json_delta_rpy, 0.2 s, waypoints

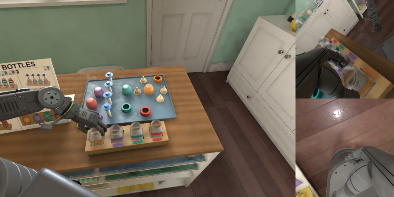R 181 -242 402, 47 68 -56, -40 -40 -83, 81, tips 13 -10 103, 18 89 104, 3 90 105, -11 90 102, -24 88 86. L 306 329 858, 0 0 -100, -31 95 0, 56, tips 13 -5 105, 20 -74 105, 6 -73 105, -8 -33 54, -18 -32 48. Base. Head 22 48. Camera 124 31 1365, 62 25 -74, 38 -93 0

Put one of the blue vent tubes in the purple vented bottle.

{"right": {"position": {"x": 0.0, "y": 0.1, "z": 0.0}, "thumb": {"thumb_x": -0.1, "thumb_y": 0.1, "thumb_z": 0.0}, "index": {"index_x": 0.0, "index_y": -0.1, "index_z": 0.0}}, "left": {"position": {"x": 6.7, "y": 1.5, "z": 12.9}, "rotation": {"roll": 0.0, "pitch": 0.0, "yaw": -0.8}, "thumb": {"thumb_x": 0.1, "thumb_y": -0.2, "thumb_z": 0.0}, "index": {"index_x": -0.1, "index_y": 0.3, "index_z": 0.0}, "middle": {"middle_x": 0.0, "middle_y": -0.2, "middle_z": 0.0}, "ring": {"ring_x": 0.0, "ring_y": -0.1, "ring_z": 0.5}, "little": {"little_x": 0.9, "little_y": -0.2, "little_z": 0.6}}, "head": {"pan": 0.1, "tilt": 0.0}}
